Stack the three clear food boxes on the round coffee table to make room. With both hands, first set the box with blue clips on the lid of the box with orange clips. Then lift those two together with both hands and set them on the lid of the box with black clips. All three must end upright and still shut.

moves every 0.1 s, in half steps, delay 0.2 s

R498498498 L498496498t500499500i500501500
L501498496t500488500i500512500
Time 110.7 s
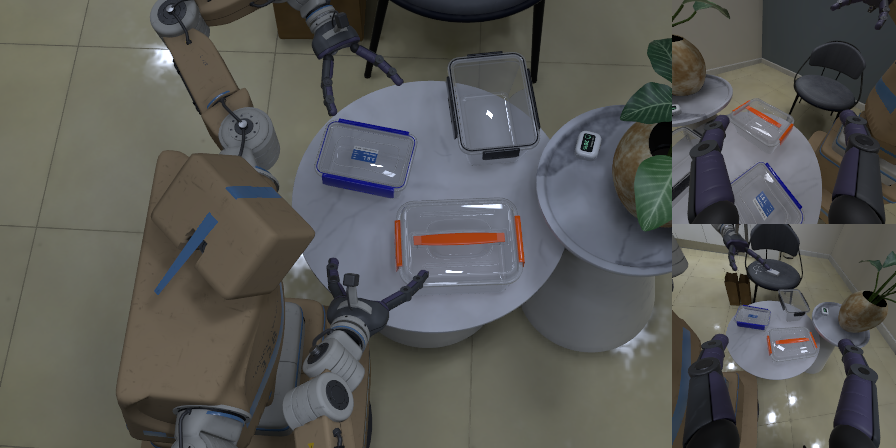C565 R493863397526550583597486478126t500426646i500574647e480832285 L488891498547529417417481447126t500575646i500426647e403868525

L503502494
L501502494t500489500i500511500
Lt500493500i500511500
Lt500494500i500511500
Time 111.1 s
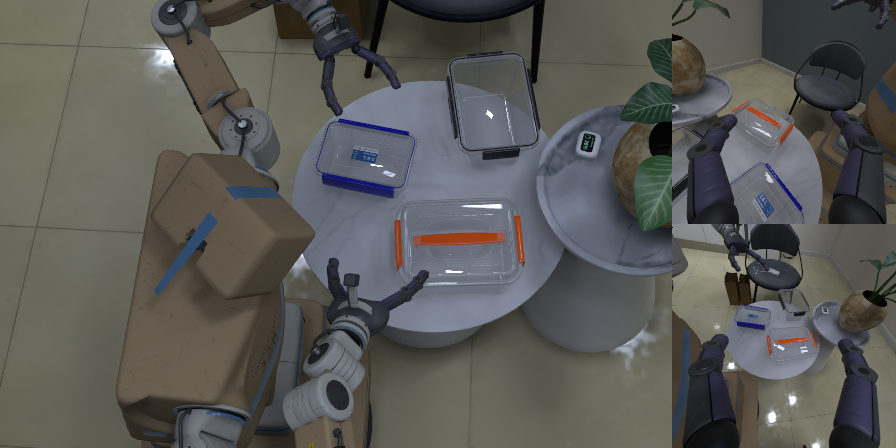C565 R493863397526550583597486478126t500426646i500574647e480832285 L488891497547529416417481447108t500563646i500438647e403869525

Lt500495500i500511500
Lt500494500i500511500
Lt500493500i500511500
Lt500493500i500511500
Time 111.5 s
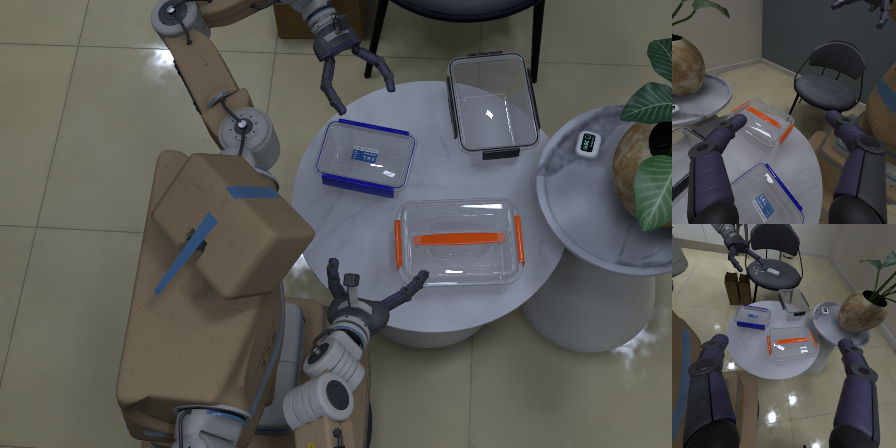C565 R493863397526550583597486478126t500426646i500574647e480832285 L488891497547529417417481447091t500556646i500449647e403869525

L496494497t500492500i500511500
Lt500492500i500512500
Lt500492500i500512500
Lt500492500i500512500
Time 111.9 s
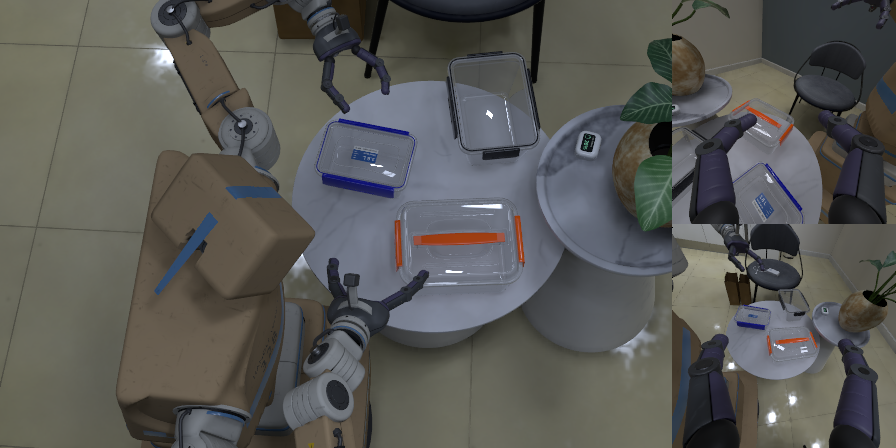C565 R493863397526550583597486478126t500426646i500574647e480832285 L488891497547529417417481447067t500546646i500463647e403869525

Lt500492500i500506500
Lt500489500i500505500
Lt500488500
L501500496503502496500t500498499i500504499
